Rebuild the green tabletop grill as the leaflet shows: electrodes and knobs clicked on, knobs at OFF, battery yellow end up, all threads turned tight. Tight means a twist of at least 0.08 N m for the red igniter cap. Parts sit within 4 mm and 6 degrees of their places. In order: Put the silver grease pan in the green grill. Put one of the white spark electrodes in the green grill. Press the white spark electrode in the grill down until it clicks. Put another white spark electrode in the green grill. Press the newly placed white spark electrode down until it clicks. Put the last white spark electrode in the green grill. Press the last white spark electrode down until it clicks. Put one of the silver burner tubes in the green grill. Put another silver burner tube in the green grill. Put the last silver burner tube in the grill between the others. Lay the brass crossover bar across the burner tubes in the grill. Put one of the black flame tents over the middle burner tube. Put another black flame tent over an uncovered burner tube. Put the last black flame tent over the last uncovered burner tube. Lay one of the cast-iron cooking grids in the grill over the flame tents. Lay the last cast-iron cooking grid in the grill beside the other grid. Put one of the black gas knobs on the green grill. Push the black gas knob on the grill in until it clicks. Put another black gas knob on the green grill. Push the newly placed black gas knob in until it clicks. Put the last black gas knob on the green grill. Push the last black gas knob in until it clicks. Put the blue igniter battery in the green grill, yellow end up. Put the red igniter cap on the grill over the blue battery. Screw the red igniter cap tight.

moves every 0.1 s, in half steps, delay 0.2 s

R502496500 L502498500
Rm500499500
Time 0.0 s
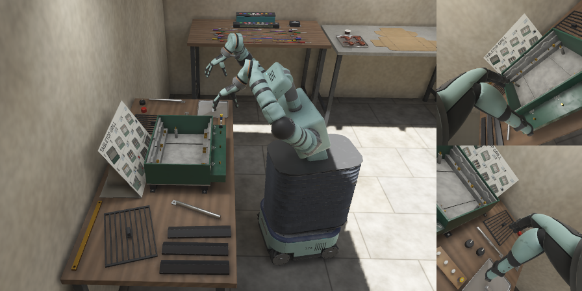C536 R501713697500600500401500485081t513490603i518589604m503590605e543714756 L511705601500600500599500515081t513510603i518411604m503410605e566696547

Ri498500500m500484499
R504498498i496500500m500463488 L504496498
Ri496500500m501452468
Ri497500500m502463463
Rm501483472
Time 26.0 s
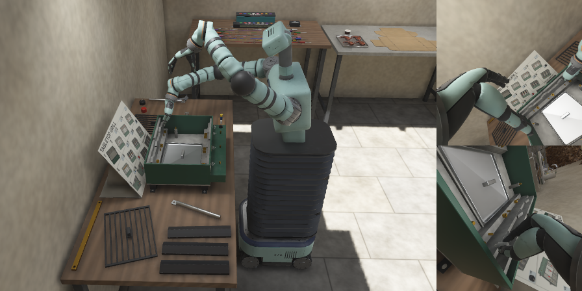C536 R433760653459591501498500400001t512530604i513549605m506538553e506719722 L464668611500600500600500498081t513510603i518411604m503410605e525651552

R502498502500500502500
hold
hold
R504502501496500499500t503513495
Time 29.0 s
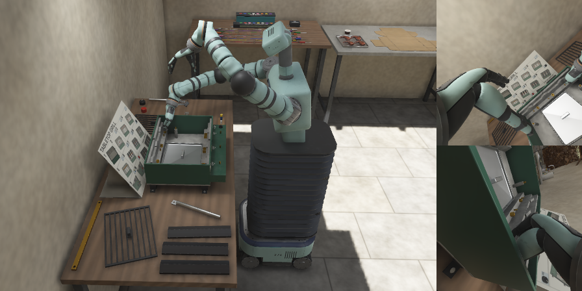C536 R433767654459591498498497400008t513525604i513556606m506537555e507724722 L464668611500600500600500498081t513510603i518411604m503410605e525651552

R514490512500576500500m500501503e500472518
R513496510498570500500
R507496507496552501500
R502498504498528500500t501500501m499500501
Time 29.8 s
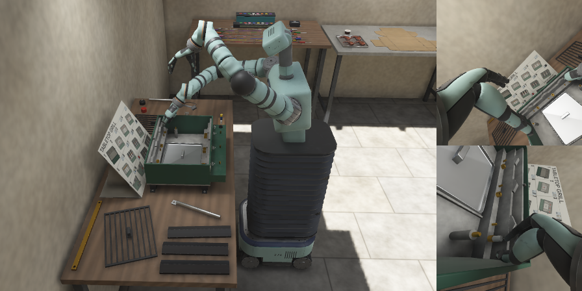C536 R435763657465591521443497418013t513521605i513556606m505537562e507718726 L464668611500600500600500498081t513510603i518411604m503410605e525651552

R504500499
R504506499
R504508499
R502508500
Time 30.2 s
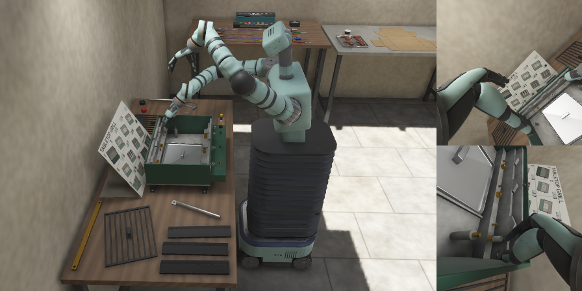C536 R436763657465591521442497418012t513522604i513556606m505537562e507718726 L464668611500600500600500498081t513510603i518411604m503410605e525651552

R500514502i500501500
R499520504
R499524504
R499526506
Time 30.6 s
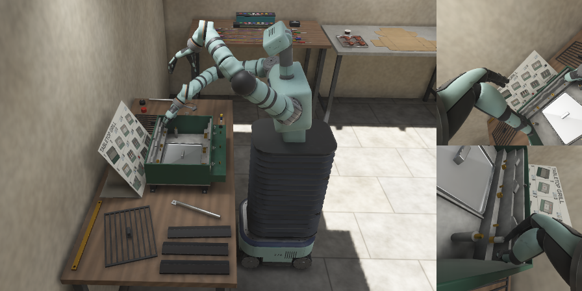C536 R436764656464591521442496418012t513522604i513556605m505537562e507719726 L465667611500600500600500498081t513510603i518411604m503410605e525651552

R499528506
Ri500502501
hold
hold
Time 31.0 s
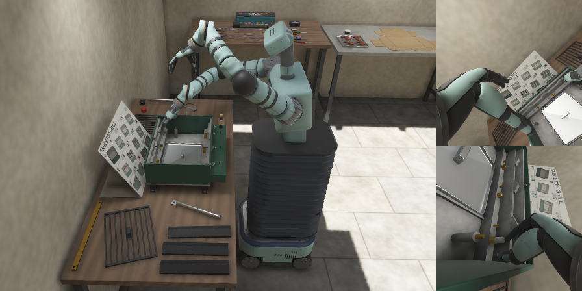C536 R436765656463591520442494418012t513522604i512556604m505537562e507720726 L465667611500600500600500498081t513510603i518411604m503410605e525651552

R499516506i500503502
R501504506
R502494504
R502486504i501503501
R502486502
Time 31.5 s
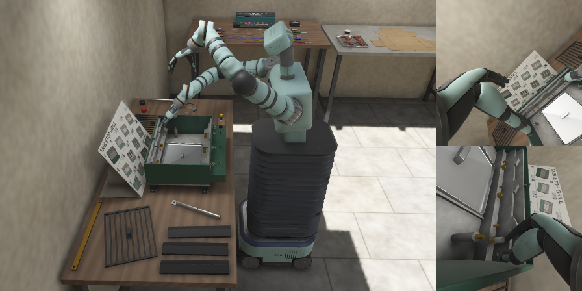C536 R436764656463591520442495418012t513522604i512556605m505537562e507719726 L465668611500600500600500498081t513510603i518411604m503410605e525651552

Ri501500500
Ri500498499
Ri499498499
R502494502
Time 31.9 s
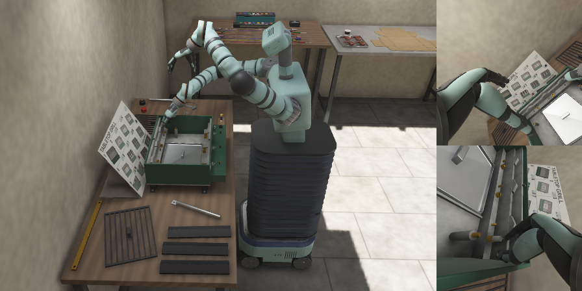C536 R436763657465591521442496418013t513522604i514559606m505537562e507718726 L464668611500600500600500498081t513510603i518411604m503410605e525651552

R502478500
R502456500
R504436503500498500500
R511426507500494500500
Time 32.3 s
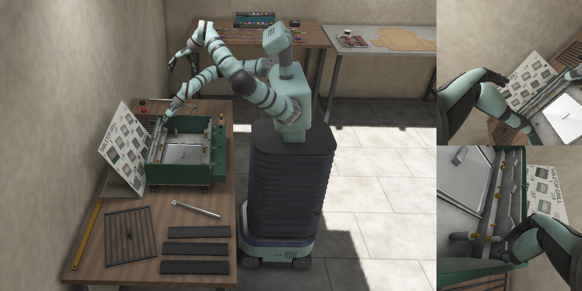C536 R436761656465591521442496418012t513522604i513557605m505537562e507717726 L464668611500600500600500498081t513510603i518411604m503410605e525651552

R535440518500480500500
R557458533502464500500
R574476545502454500500
R583488552500448500500
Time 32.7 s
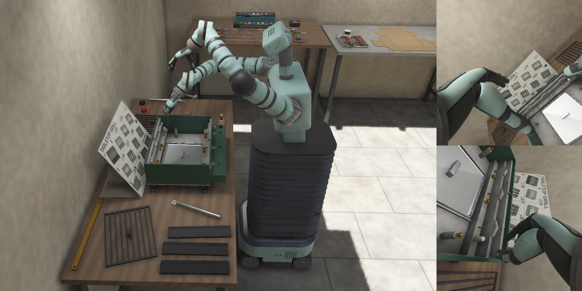C536 R439748658463591519448497414012t513522604i513557605m505537562e508710731 L464668611500600500600500498081t513510603i518411604m503410605e525651551

R588502555500444498500
R592514555502442498500
R589528553502442498500
R587538553502442498500
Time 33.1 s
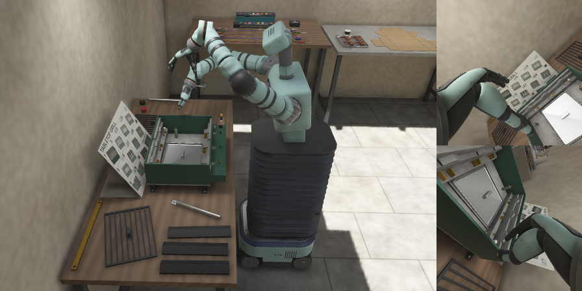C536 R456745668458591505484497401012t513522604i513557605m505537562e519708748 L464667611500600500600500498081t513510603i518411604m503410605e525651551

R585546552502444500500
R583550550500446500500
R581552548500446498500
R581554548502446498500
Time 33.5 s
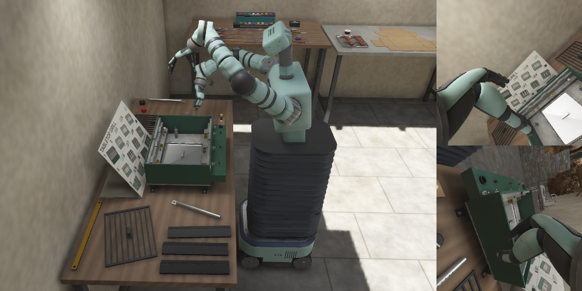C536 R472751678459591490521499402012t513522604i513557605m505537562e533712761 L464668611500600500600500498081t513510603i518411604m503410605e525651552

R581554548502446500500
R581554548502448500500
R576552545502450500500
R570552539502454500500e523508509
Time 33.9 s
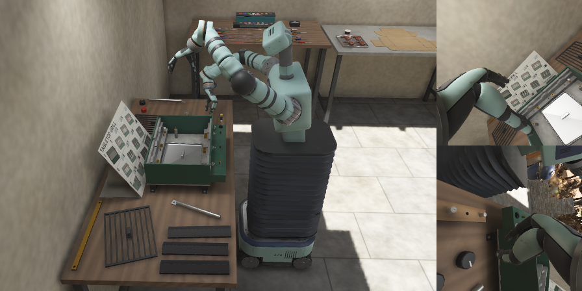C536 R490763689466591475558499418012t513522604i513557605m505537562e544716767 L464667611500600500600500498081t513510603i518411604m503410605e525651552

R550546530502466498500e513508504
R531536518502480498500
R515520506
R506504499500498500500
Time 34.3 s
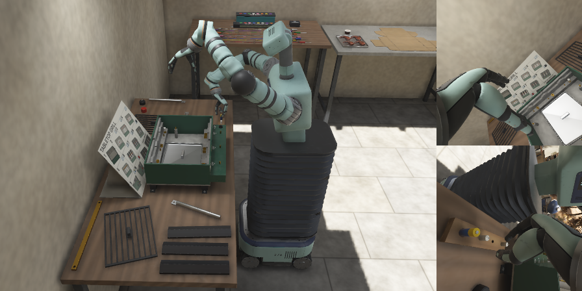C536 R506775698477590464584500445012t513522604i513557605m505537562e550718769 L465667611500600500600500498081t513510603i518411604m503410605e525651552

hold
hold
hold
hold
R500498498
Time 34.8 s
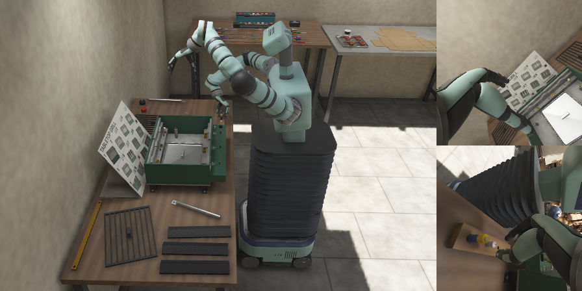C536 R508778699478591464586500448012t513522604i513557605m505537562e550719769 L464668611500600500600500498081t513510603i518411604m503410605e525651552

hold
hold
hold
R504512498
R504528499
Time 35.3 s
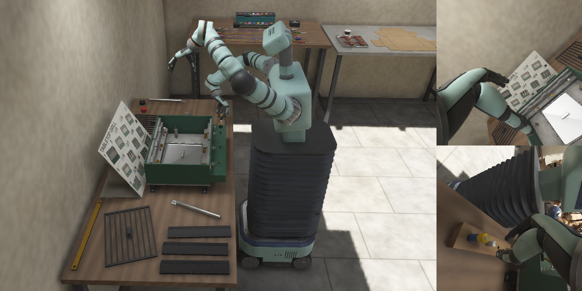C536 R508778699478591464586500448012t513522604i513557605m505537562e550719769 L464668611500600500600500498081t513510603i518411604m503410605e525651552

R504532499
R504528499502500502500
R504516498
hold
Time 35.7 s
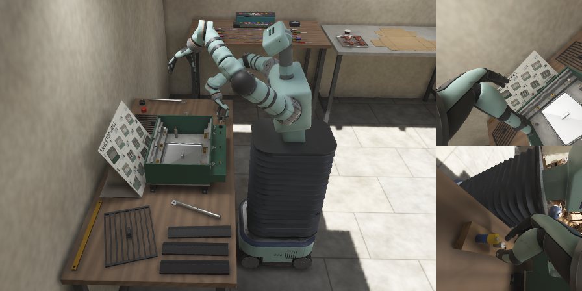C536 R508784699478591464586500448012t513522604i513557605m505537562e550722768 L464668611500600500600500498081t513510603i518411604m503410605e525651552

hold
R502496500
Rt500502500i500498500
Rt500504500i500496500
Rt500504500i500496500
Rt500504500i500495500
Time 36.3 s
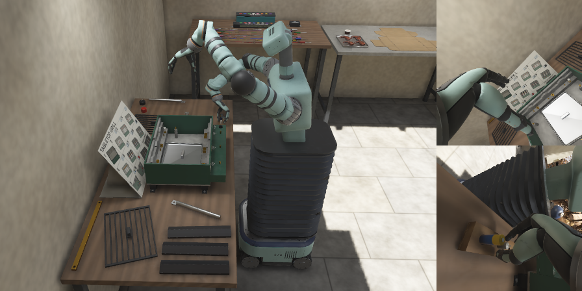C536 R508786699478591464586501448012t513522604i513556605m505537562e550723768 L464668611500600500600500498081t513510603i518411604m503410605e525651552

Rt500504500i500495500
Rt500504500i501495500
Rt500504500i501495500
Rt500501499i500498499
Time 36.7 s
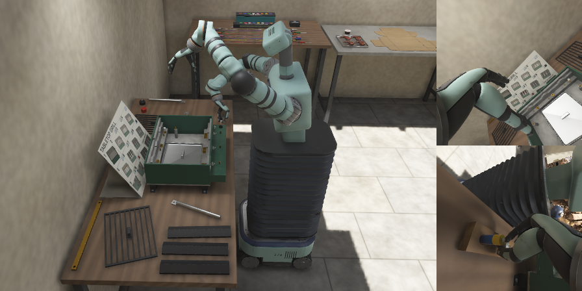C536 R508786699478591464586501448004t513527604i513551605m505537562e550723768 L464668611500600500600500498081t513510603i518411604m503410605e525651552

Rt501506498i501493497m500500499
Rt501511496i502489495m501500497
R502494498t501514495i502488495
R502476498i502489496m500500497
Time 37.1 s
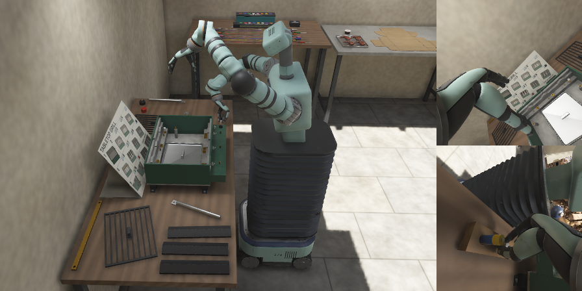C536 R508786699478591464586501448002t513528604i513549605m505537562e550723768 L464668611500600500600500498081t513510603i518411604m503410605e525651552

R500458498m500500497
R490450487500506500500t502512496
R479446475500512500500m500500497
R465440460500518500500
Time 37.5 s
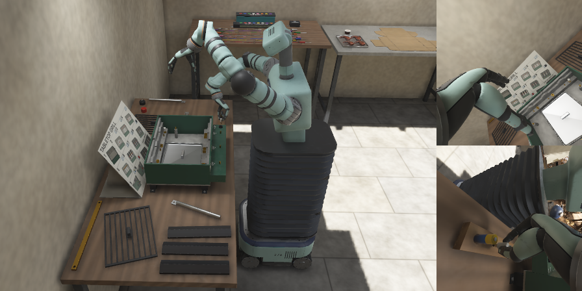C536 R508781699478591465585501448001t513529604i514548605m505537558e550721769 L464668611500600500600500498081t513510603i518411604m503410605e525651552

R453434448498524500500
R446432440498528500500m500500498
R446430440500528500500
R448430440500528500500
